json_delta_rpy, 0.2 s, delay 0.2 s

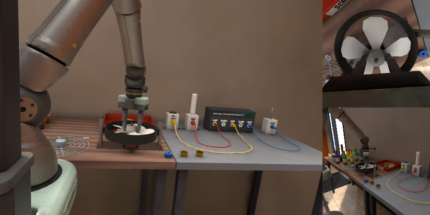R 403 -256 884, 1 0 -100, -45 -90 0, 51. Base. Camera -460 -207 1130, 97 -18 -18, -17 -98 9

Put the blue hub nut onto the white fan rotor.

{"arm": {"position": {"x": 0.1, "y": 0.0, "z": 4.6}, "rotation": {"roll": 0.0, "pitch": 0.0, "yaw": 0.5}}}
